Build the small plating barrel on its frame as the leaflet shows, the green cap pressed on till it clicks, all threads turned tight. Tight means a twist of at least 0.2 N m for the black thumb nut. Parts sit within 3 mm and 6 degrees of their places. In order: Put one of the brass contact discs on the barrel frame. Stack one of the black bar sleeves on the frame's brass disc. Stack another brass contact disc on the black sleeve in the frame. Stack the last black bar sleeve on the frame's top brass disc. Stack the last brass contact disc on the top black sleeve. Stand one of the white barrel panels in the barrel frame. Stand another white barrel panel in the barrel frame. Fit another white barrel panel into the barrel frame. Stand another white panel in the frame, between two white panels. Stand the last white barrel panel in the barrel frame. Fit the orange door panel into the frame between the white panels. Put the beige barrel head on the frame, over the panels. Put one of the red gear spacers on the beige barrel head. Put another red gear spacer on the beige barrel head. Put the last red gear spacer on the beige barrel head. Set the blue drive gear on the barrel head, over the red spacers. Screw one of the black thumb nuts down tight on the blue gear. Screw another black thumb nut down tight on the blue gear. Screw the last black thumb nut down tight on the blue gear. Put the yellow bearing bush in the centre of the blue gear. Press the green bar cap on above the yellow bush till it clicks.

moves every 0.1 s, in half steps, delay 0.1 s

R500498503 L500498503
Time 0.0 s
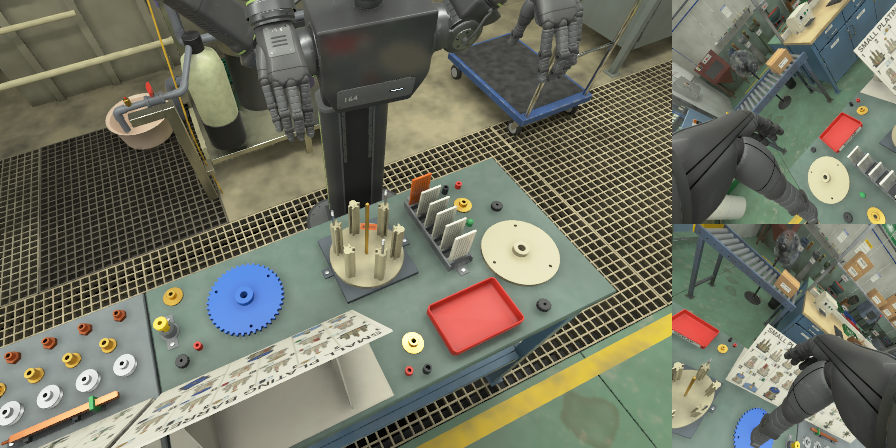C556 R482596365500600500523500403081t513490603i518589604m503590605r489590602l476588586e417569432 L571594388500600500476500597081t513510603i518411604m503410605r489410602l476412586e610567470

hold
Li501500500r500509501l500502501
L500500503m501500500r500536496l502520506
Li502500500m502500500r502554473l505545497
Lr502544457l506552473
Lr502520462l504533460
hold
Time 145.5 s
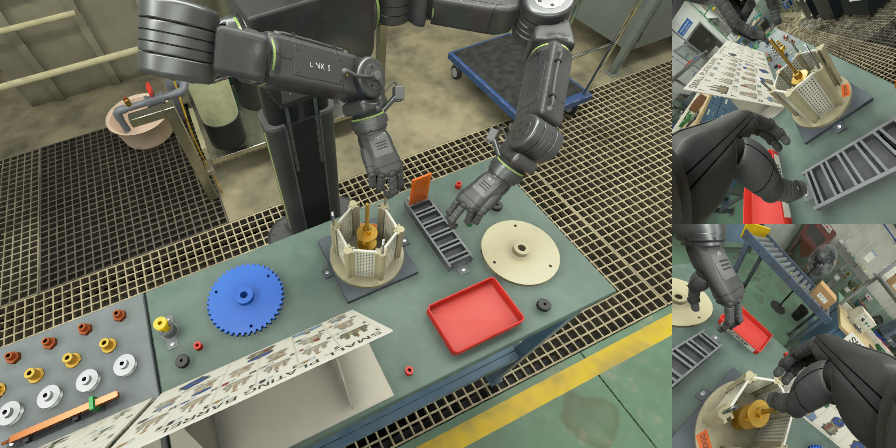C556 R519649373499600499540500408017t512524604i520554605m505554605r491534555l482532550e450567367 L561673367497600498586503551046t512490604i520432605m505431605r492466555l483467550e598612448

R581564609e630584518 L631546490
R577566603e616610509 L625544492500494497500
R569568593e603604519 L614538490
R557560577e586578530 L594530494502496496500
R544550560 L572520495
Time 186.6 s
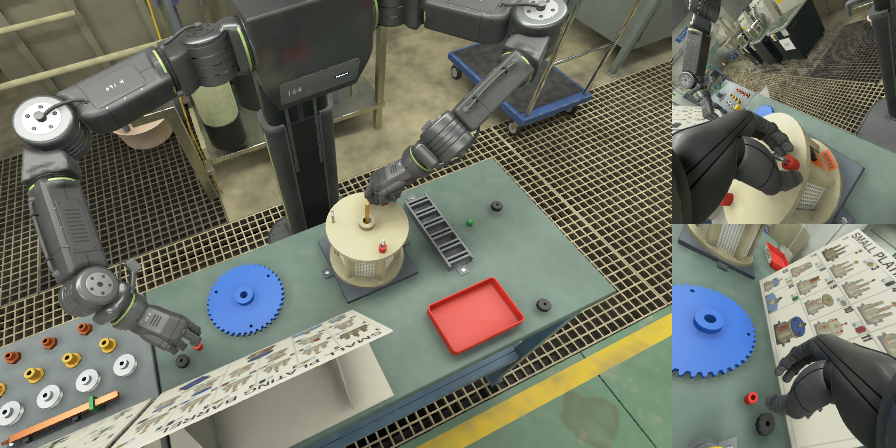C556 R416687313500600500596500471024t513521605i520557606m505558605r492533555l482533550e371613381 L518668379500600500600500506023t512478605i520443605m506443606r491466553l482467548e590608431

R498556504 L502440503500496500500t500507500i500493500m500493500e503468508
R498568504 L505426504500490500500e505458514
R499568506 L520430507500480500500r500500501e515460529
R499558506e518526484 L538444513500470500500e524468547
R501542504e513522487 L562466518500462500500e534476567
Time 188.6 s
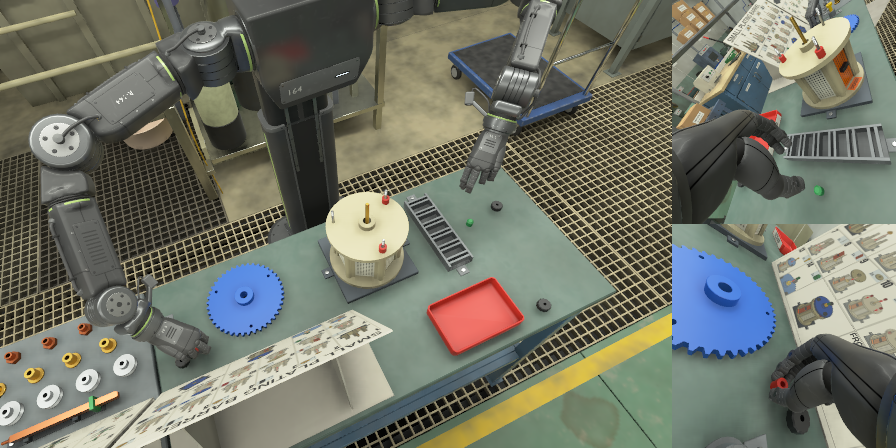C556 R416704313500600500596500471008t513529605i520548606m505551605r492533551l483533546e376618376 L567670391499600500546500589037t512485605i520436605m506436606r491466555l482467550e603607479

Rm500496499r499501498l500501499 L580552522500450497500
L578552523500450497500
L574552521502452499500e497510520
L567548519500456500500e498508514
Rr500501499l500501499 L555542516499464498500
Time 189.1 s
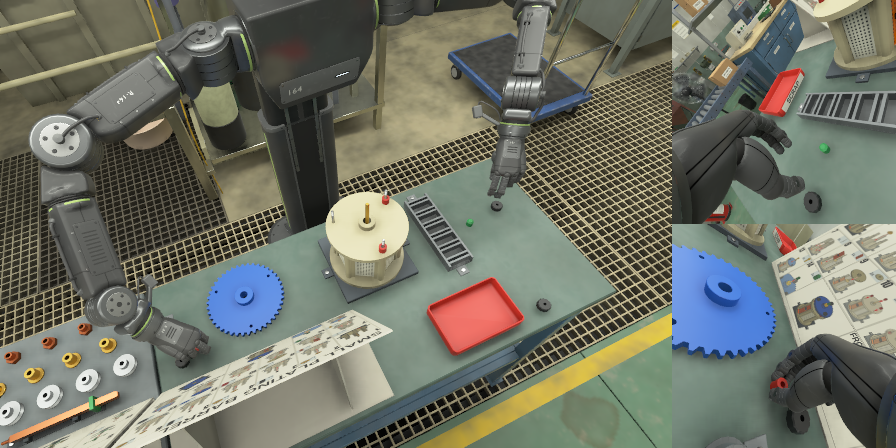C556 R416704313500600500596500471008t513529605i520548606m505551605r491534549l482534545e376618376 L585681395500600500511500599037t512485605i520436605m506436606r491466555l482467550e602611487

L543534513499470498500
L525522509
L514510505
hold
hold
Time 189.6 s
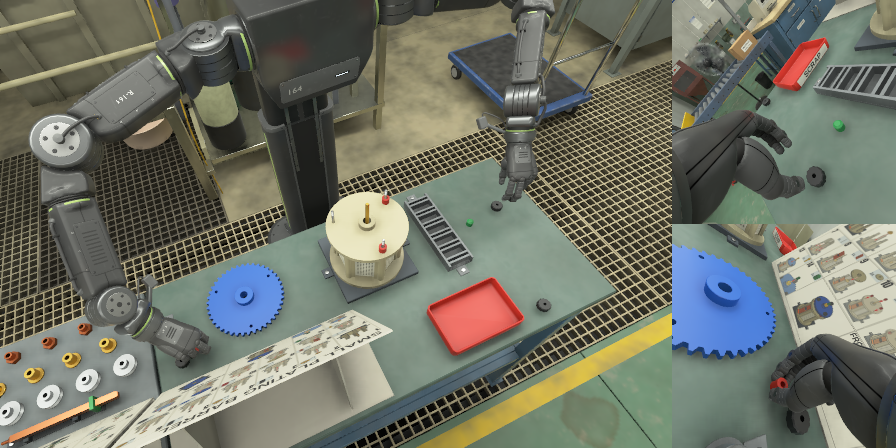C556 R416704313500600500596500471008t513529605i520548606m505551605r492535548l482535544e376618376 L591687397500600500495500600037t512485605i520436605m506436606r491466555l482467550e602612488

hold
R501482504 L500498503
R505466506500498500500
R519448515500494500500
R536440528500490500500
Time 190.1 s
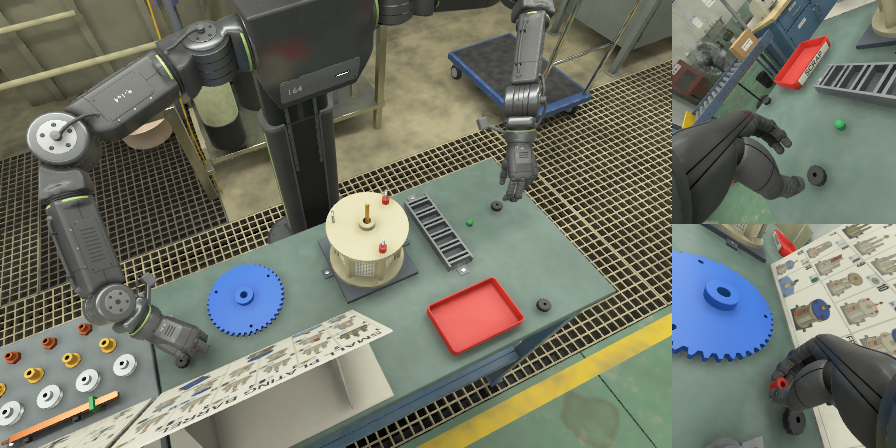C556 R416701314500600500596500472008t513529605i520548606m505551605r492535548l482535544e375617376 L591687397500600500495500600037t512485605i520436605m506436606r491466555l482467550e602612488

R556430543500486500500
R573422555500484500500
R584416564500482500500
R591414569500480500500
R595416571502480499500
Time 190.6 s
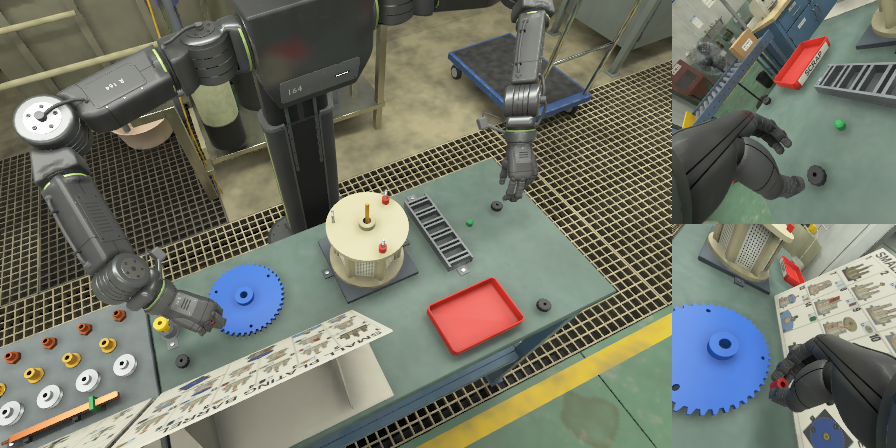C556 R428687322499600500598500481008t513529605i520548606m505551605r492535548l482535544e371613382 L591687397500600500495500600037t512485605i520436605m506436606r491466555l482467550e602612488

R596418572502480499500
R597420574502480499500
R599422575502480499500
R599424575502480499500
R601426576502480499500e525480470
